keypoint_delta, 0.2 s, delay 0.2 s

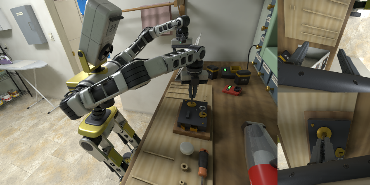R 209 410 590, -1 100 0, 99 1 -16, 6. L 223 319 856, 0 100 0, -92 0 40, 70. Base. Camera 539, -7 52 85, 99 14 0

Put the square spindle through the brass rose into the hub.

R501509500505499499494499501 B500500500
